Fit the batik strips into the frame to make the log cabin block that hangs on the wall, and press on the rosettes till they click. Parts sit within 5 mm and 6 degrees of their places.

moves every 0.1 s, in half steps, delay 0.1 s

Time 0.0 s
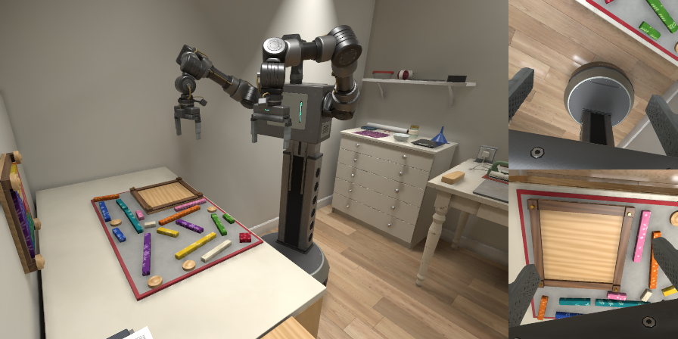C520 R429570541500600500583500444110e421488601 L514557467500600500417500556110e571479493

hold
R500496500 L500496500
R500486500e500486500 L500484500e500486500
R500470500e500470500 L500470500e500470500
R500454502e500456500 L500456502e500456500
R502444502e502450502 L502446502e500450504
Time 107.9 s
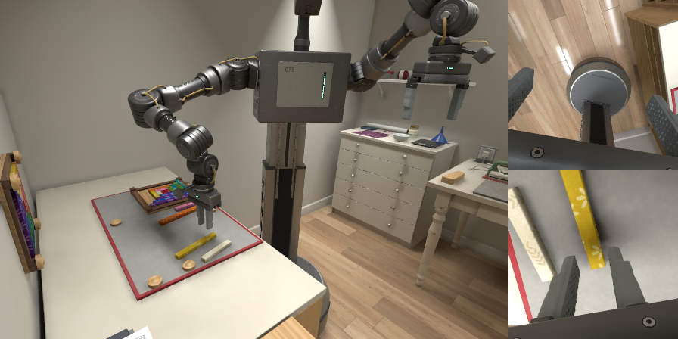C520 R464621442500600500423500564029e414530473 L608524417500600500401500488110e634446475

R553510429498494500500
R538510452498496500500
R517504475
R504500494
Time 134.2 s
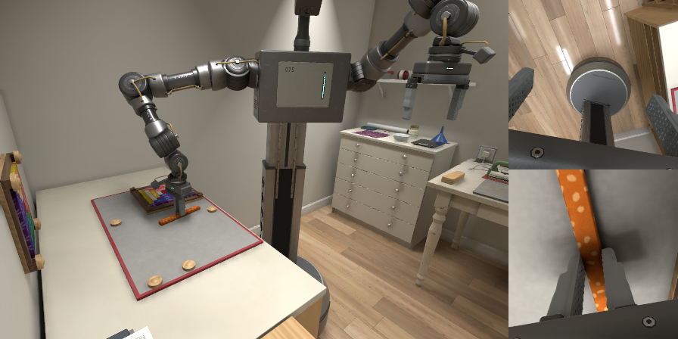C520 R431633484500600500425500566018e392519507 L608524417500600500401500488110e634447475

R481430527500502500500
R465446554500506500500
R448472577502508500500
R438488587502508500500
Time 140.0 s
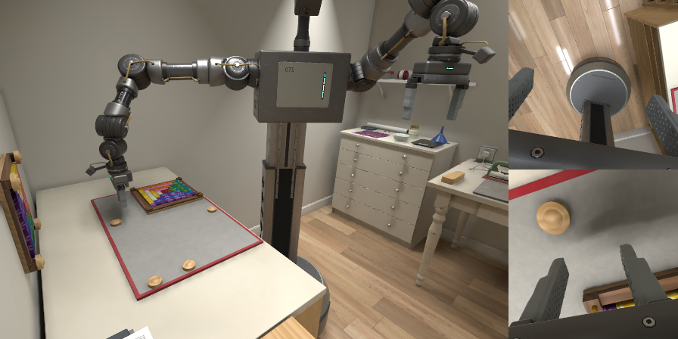C520 R377622478500600500444500583051e388505518 L608524417500600500401500488110e634447475

R494508454
hold
hold
R500498502
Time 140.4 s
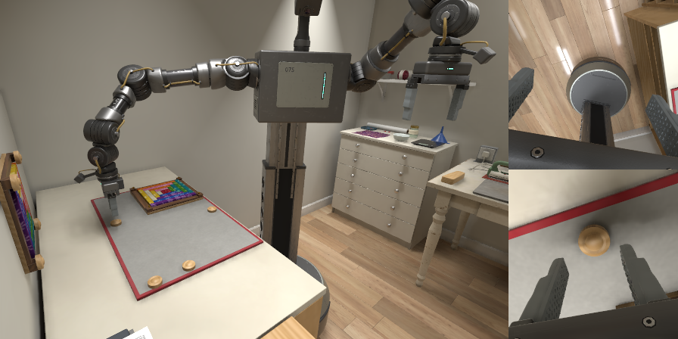C520 R375624468501600500445500584051e390512512 L608524417500600500401500488110e634447475

hold
R498516500
R498548500
R500566502
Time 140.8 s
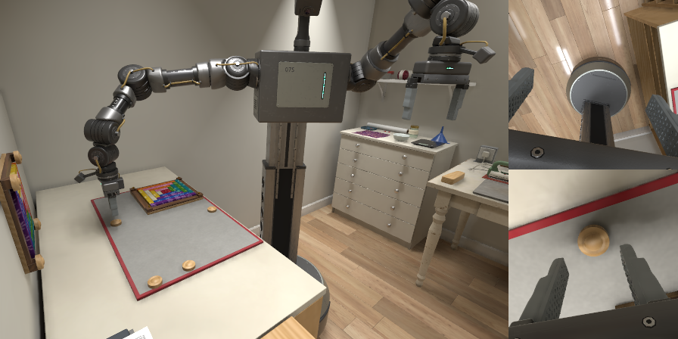C520 R375624468500600500445500584051e390513511 L608524417500600500401500488110e634447475

R500558500
R498534500
R500514502
hold
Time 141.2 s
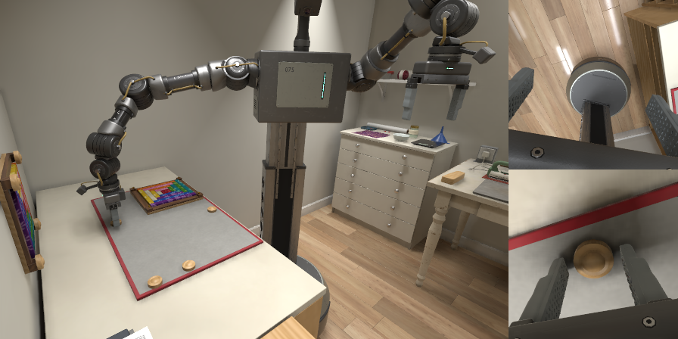C520 R375635468501600500445500584051e392521508 L608524417500600500401500488110e634447475

hold
hold
R500500498500500500460
R500500498500500500460
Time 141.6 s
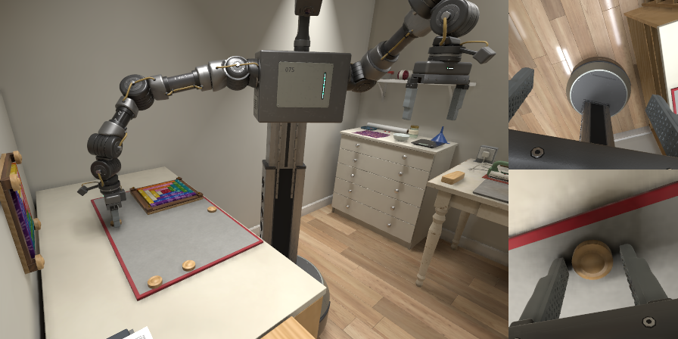C520 R375635468500600500445500584051e392521508 L608524417500600500401500488110e634447475

R500500500500500500460
R500498502500500500461
R500492502
R498462506
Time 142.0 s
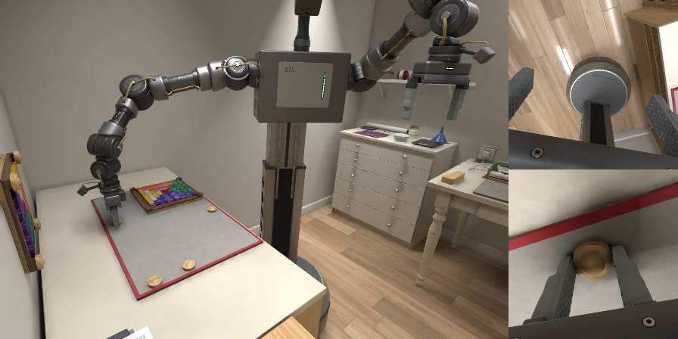C520 R375635468501600500445500584037e392521508 L608524417500600500401500488110e634447475

R497432518
R492426550
R490442585
R487468607
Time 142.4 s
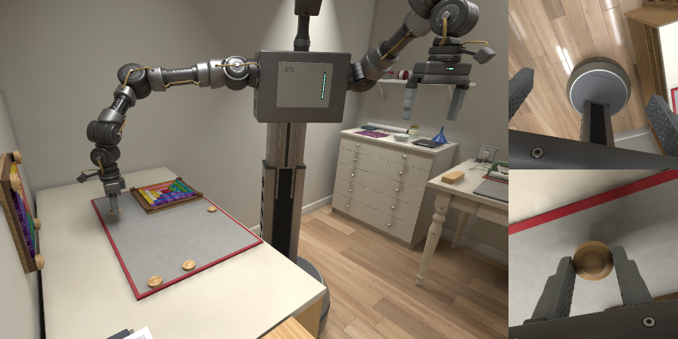C520 R374624474500600500445500584037e390511513 L608524417500600500401500488110e634447475

R485486613
R485498615
R483500613500500500500e500458532
R483500615e499470530
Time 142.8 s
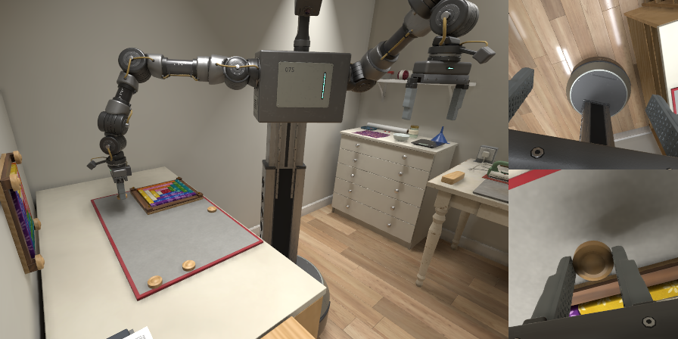C520 R370621497501600500445500584037e388498522 L608524417500600500401500488110e634447475

R483500615
R484504617
R485510613
R487514597
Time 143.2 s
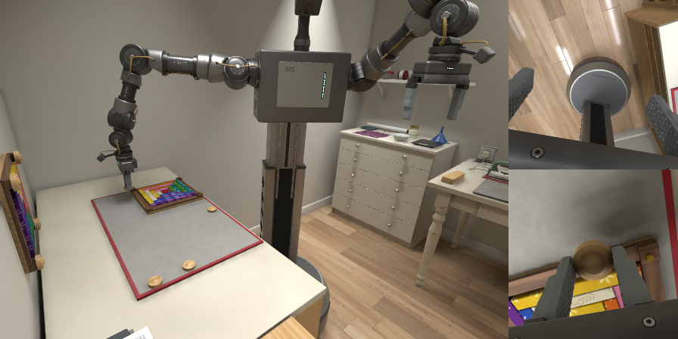C520 R367622520500600500445500584037e388493527 L608524417500600500401500488110e634447475

R488518577
R494514544
hold
R500500502
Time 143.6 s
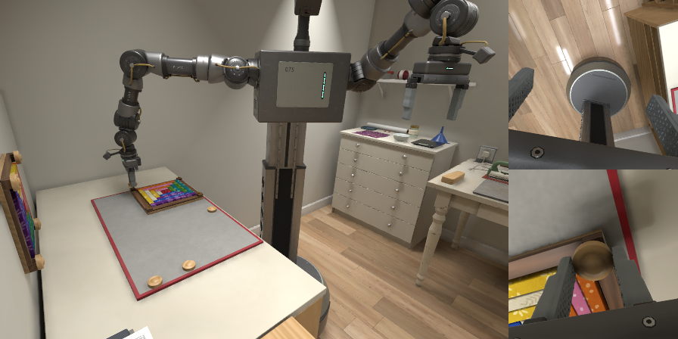C520 R364625533500600500445500584037e388496527 L608524417500600500401500488110e634447475

hold
hold
R500508500
R500516500
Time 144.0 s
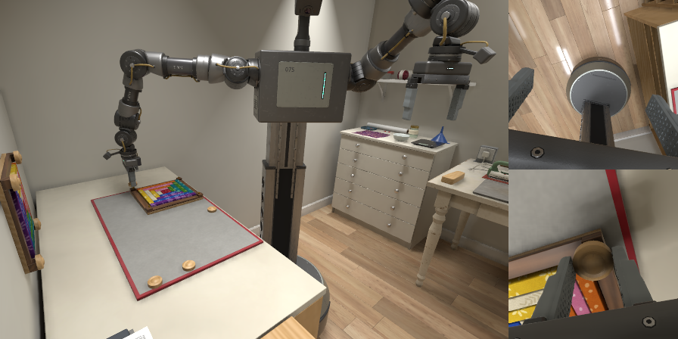C520 R364625533500600500445500584037e388496527 L608524417500600500401500488110e634447475

R502520500
R500518500
R500518500
R500516500
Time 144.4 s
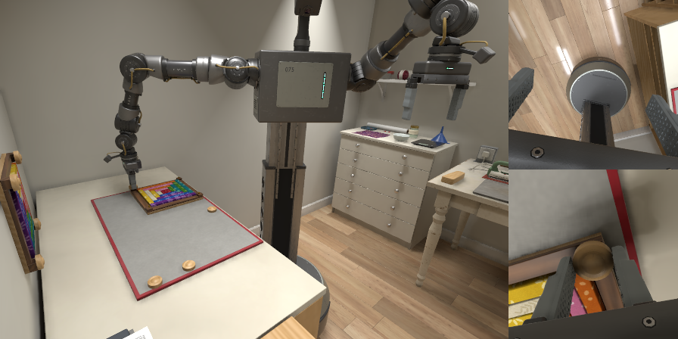C520 R364629533500600500445500584037e388499526 L608524417500600500401500488110e634447475

R500512500
hold
hold
hold
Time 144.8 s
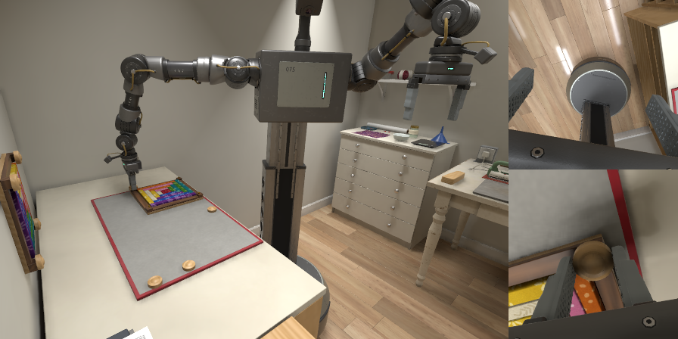C520 R364629533500600500445500584037e388501525 L608524417500600500401500488110e634447475

R500504500
R500498500
R500496500
hold
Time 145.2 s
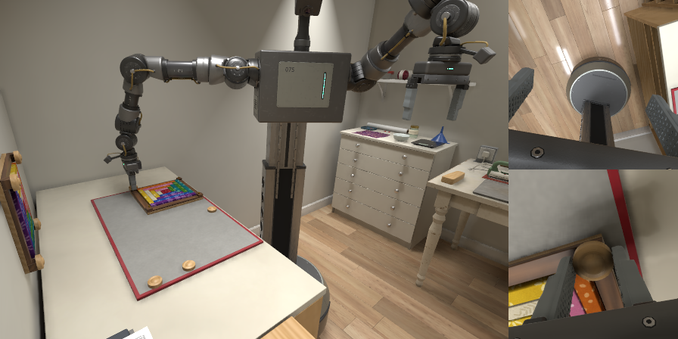C520 R364629533500600500445500584037e388500525 L608524417500600500401500488110e634447475

hold
hold
R500496500500500500515
hold
hold
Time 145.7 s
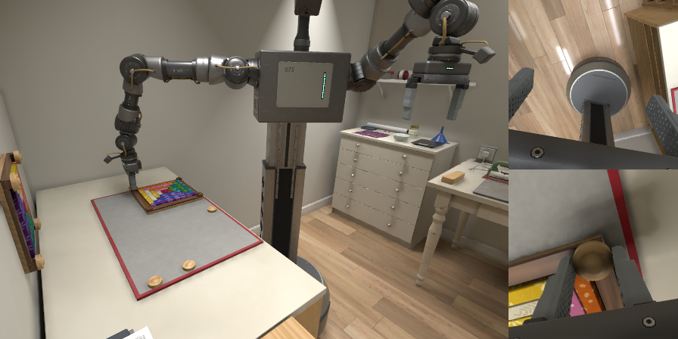C520 R364629533501600500445500584037e388500526 L608524417500600500401500488110e634447475

R502496500
hold
hold
R502486494
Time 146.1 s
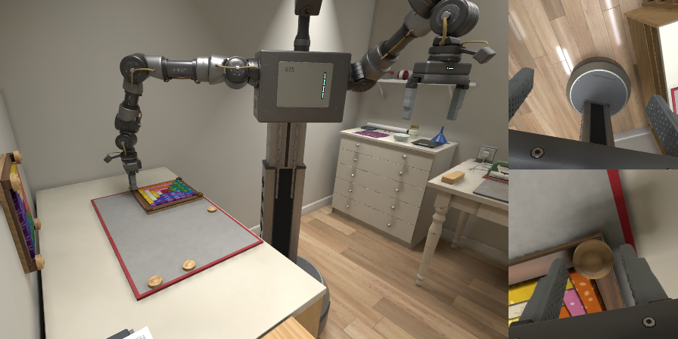C520 R365628533500600500445500584052e388499526 L608524417500600500401500488110e634447475

R507460486
R520452463
R537468432
R550490408
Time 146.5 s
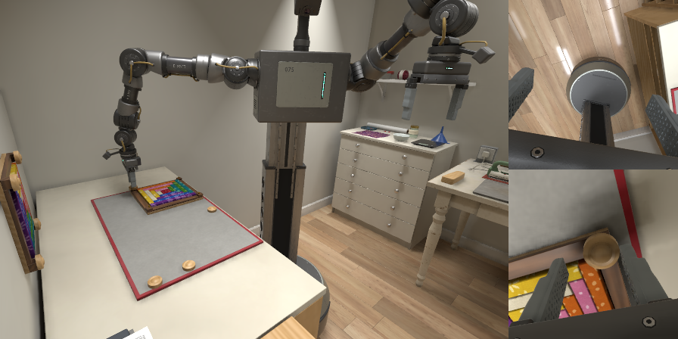C520 R366623530500600500445500584052e388493528 L607524417500600500401500488110e634447475

R551500395
R553502391500500500500
R555502391
R555500391
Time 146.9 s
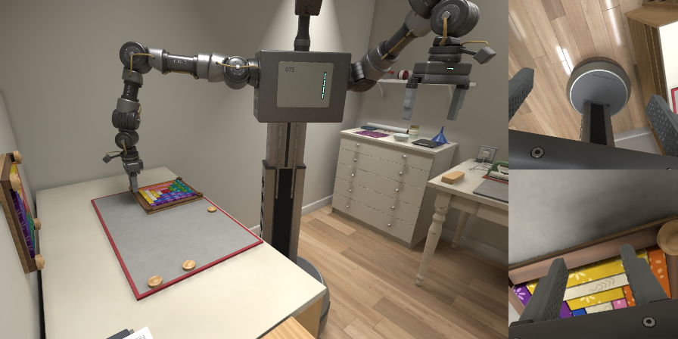C520 R376621510500600500445500584052e388491526 L608524417500600500401500488110e634447475

R555498391
R555498391
R557500391
R555502391
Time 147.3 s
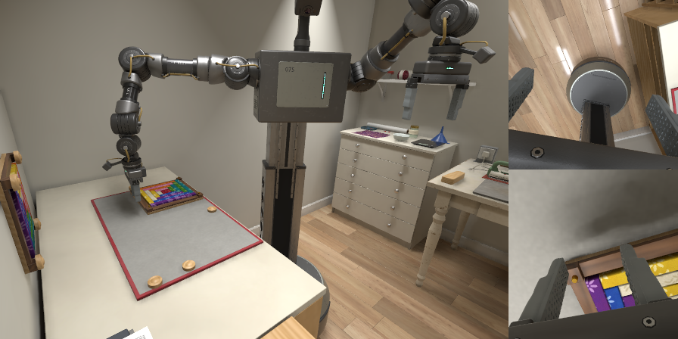C520 R388621489500600500445500584052e388498522 L608524417500600500401500488110e634447475

R555502391
R553500393
R555500393
R555500391e527560427
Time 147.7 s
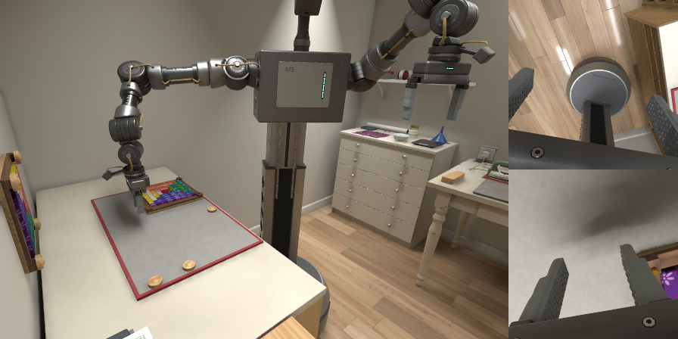C520 R397621470500600500445500584052e390511513 L608524417500600500401500488110e634447475

R555500389
R555498389
R555500393
R555500391
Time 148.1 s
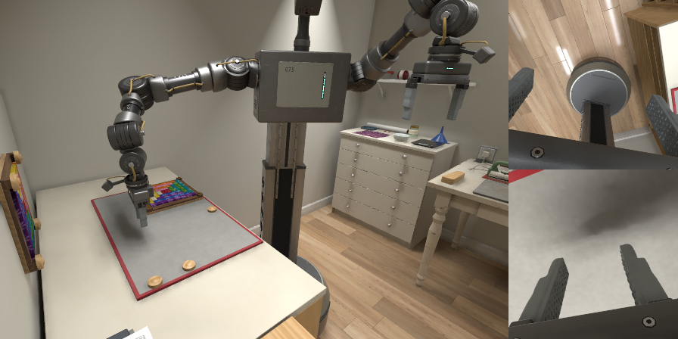C520 R410621446500600500445500584052e396522497 L608524417500600500401500488110e634447475

R555500393
R555500391
R555500393
R555500391
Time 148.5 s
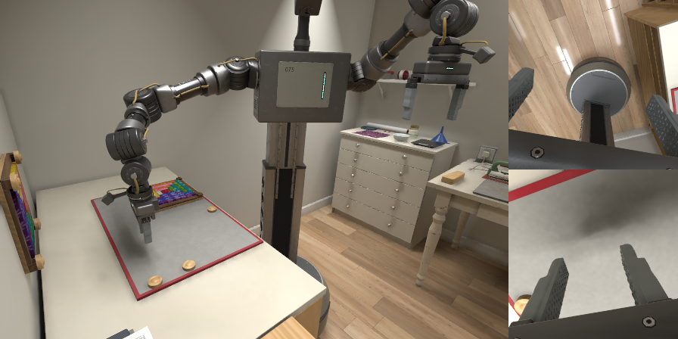C520 R421621424500600500445500584052e409530479 L608524417500600500401500488110e634447475

R555504391
R551508399
R544512414
R529508439
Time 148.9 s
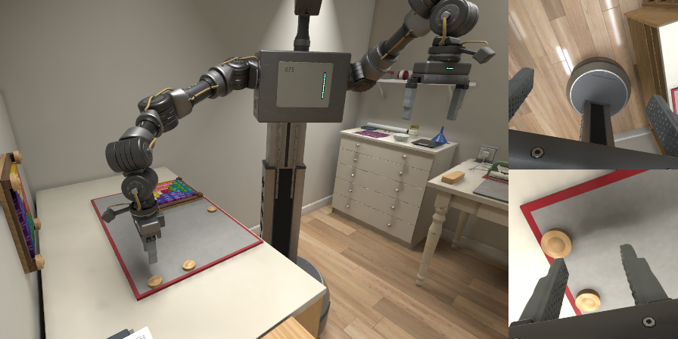C520 R432622403500600500445500584052e430532459 L608524417500600500401500488110e634447475

R513504471
hold
hold
R496500500
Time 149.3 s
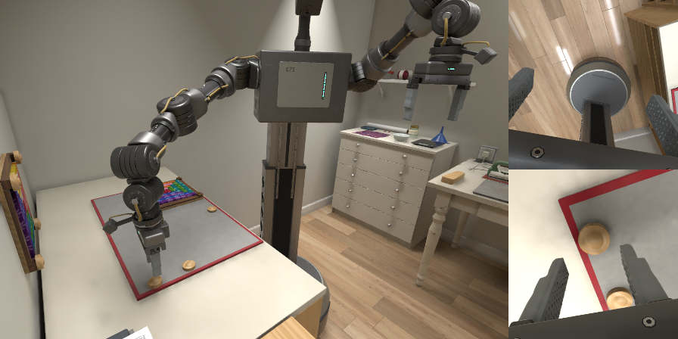C520 R437623395500600500445500583052e444531451 L608524417500600500401500488110e634447475

hold
hold
hold
hold
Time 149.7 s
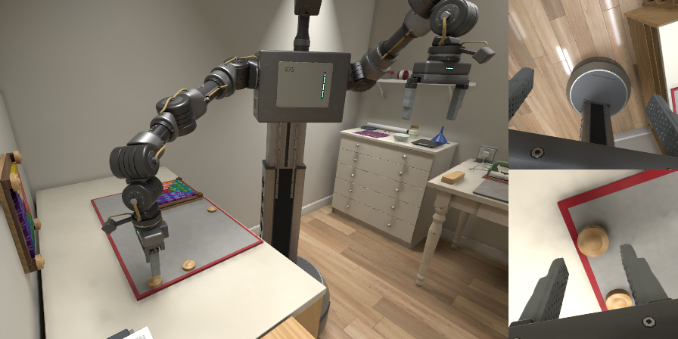C520 R436623395500600500445500584052e444531451 L608524417500600500401500488110e634447475

R498516502
R498534502
R502546502e559522483
R502542498
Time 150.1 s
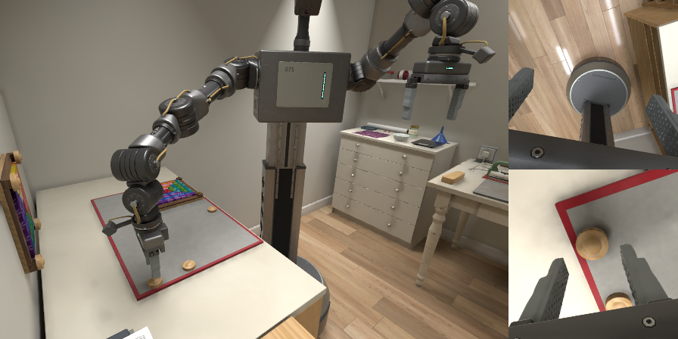C520 R436626396500600500445500584052e447533450 L608524417500600500401500488110e634447475

R500536494
R498532496
R498520500e504510504
Re494502502
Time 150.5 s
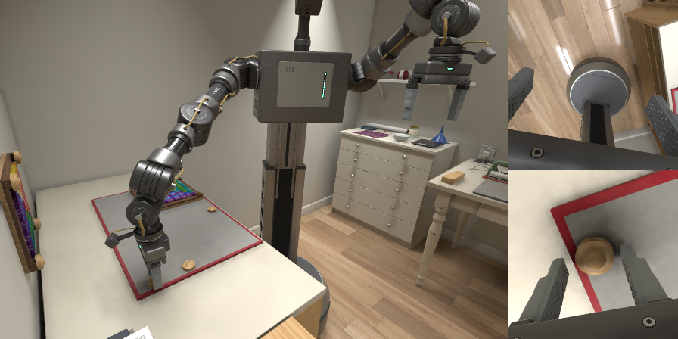C520 R436634395500600500445500584052e457538448 L608524417500600500401500488110e634447475

hold
hold
R502500500500500500460
R502500500500500500460
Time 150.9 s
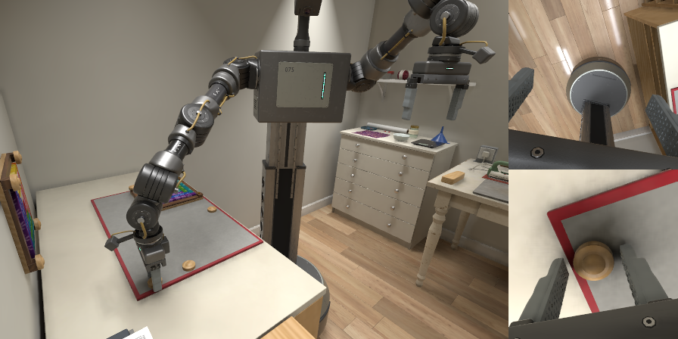C520 R436635395500600500445500584052e456538448 L608524417500600500401500488110e634447475

R500500502500500500460
R498500502500500500460
R500500502500500500490
R498484506500500500490e462478504
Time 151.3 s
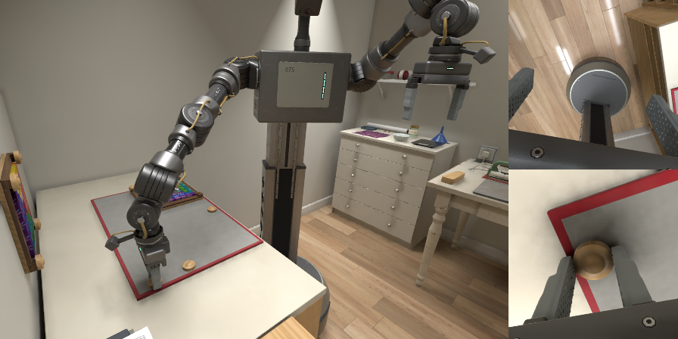C520 R436635395500600500445500584036e456538448 L608524417500600500401500488110e634447475

R496456508500500500490e415450514
R493432514e385434527
R482436547e366444554
R470448580
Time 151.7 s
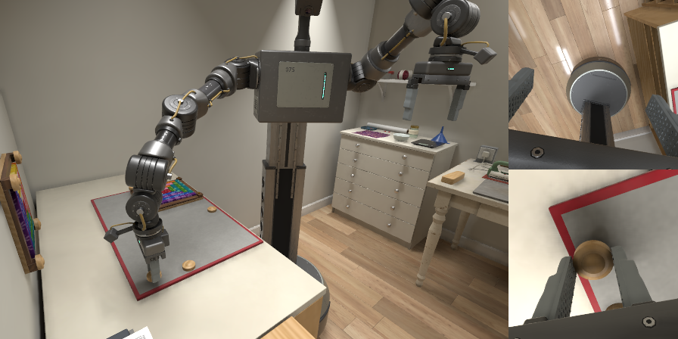C520 R436628396500600500445500584036e442530451 L608524417500600500401500488110e634447475

R463468602
R461486610
R459500614
R459504612
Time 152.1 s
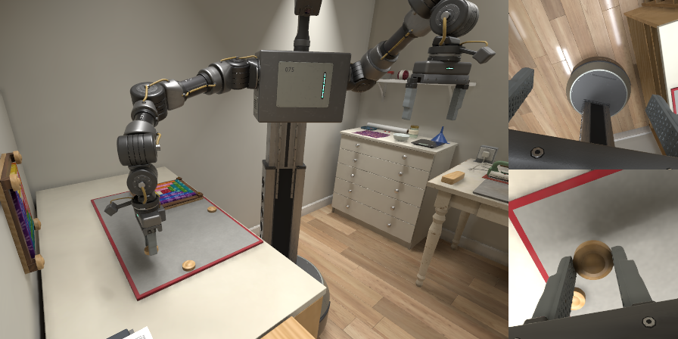C520 R428621414500600499445501584036e417524467 L608524417500600500401500488110e634447475

R459502612
R459500612
R459500610
R459502610
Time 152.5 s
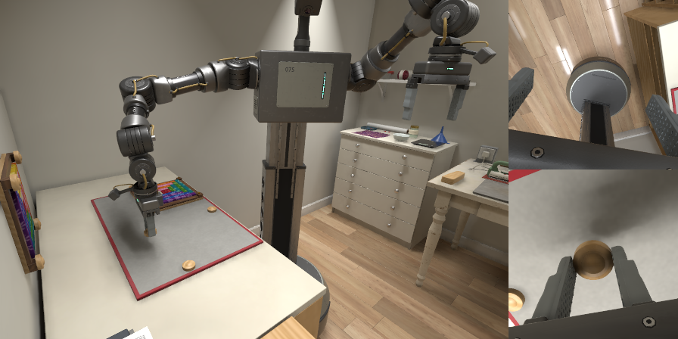C520 R420621436500600499445500584036e402520486 L608524417500600500401500488110e634447475

R459500610
R459500610
R459500610
R459502610
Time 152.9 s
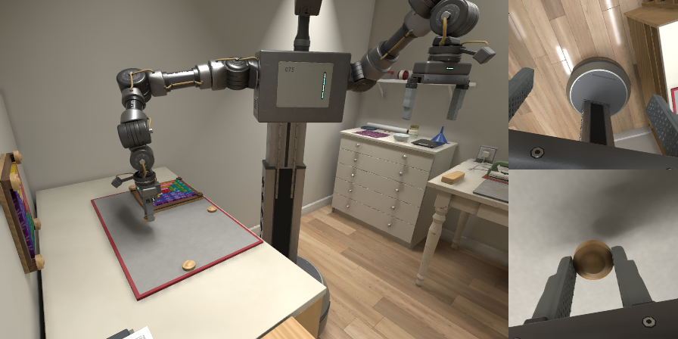C520 R411621458500600500445500584036e393514503 L608524417500600500401500488110e634447475

R459504610
R459508606
R464514594
R472518575
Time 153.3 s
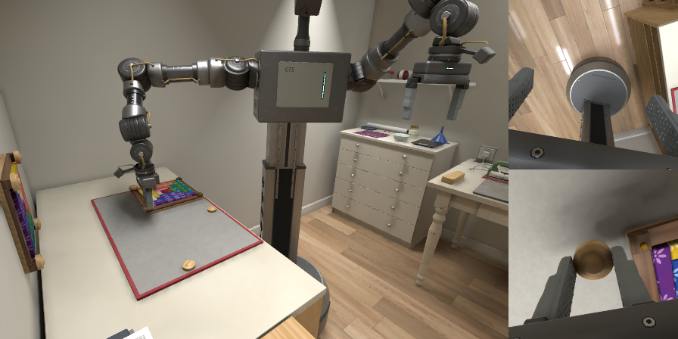C520 R404622477500600500445500584036e388506518 L608524417500600500401500488110e634447475

R482514545
hold
hold
hold
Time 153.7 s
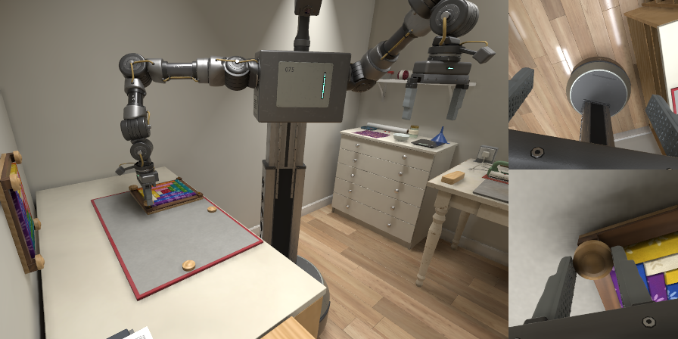C520 R398625490500600500445501584036e388503522 L608524417500600500401500488110e634447475

hold
R502506500
R502514502
R502518502
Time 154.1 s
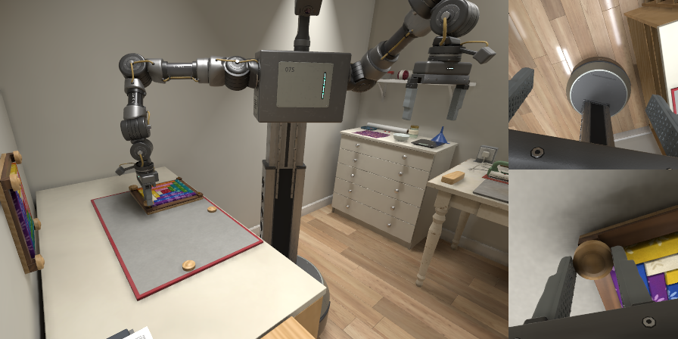C520 R398625490500600500445500584036e388503522 L608524417500600500401500488110e634447475

R500516500
R500516500
R500516500
R500514500
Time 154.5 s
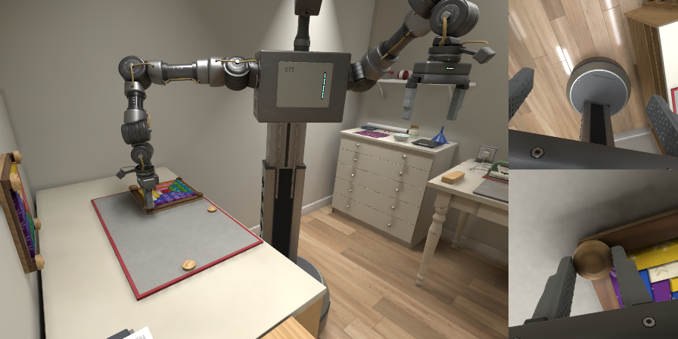C520 R398628490500600500445500584036e388505520 L608524417500600500401500488110e634447475

hold
hold
hold
R502504500
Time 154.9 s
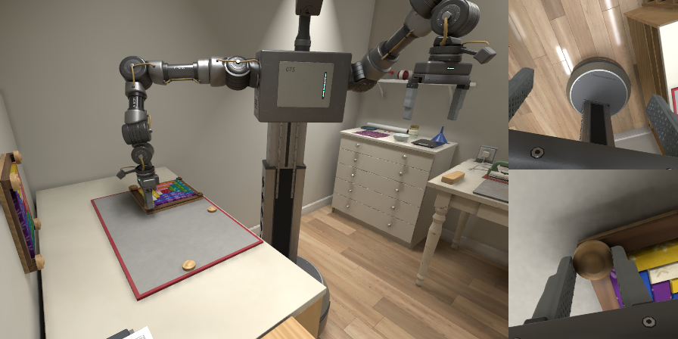C520 R398629490500600499445500584036e388505520 L608524417500600500401500488110e634447475

R502496500
hold
R502494500
hold
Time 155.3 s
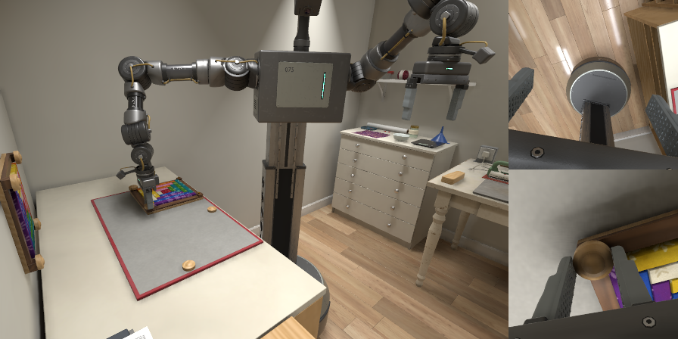C520 R398629490500600500445500584036e388505520 L608524417500600500401500488110e634447475

hold
hold
R500496500500500500516
hold
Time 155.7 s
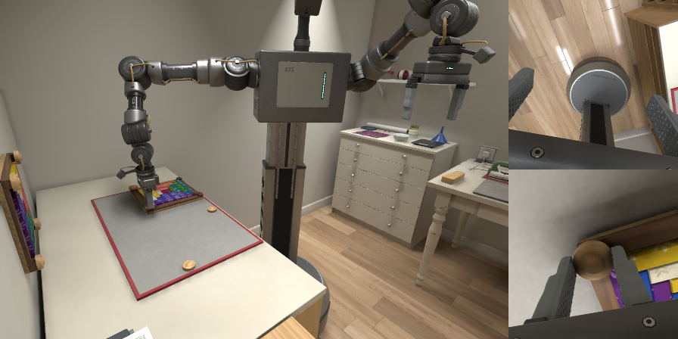C520 R399628490500600500445500584036e388505520 L608524417500600500401500488110e634447475

hold
hold
hold
R506480494
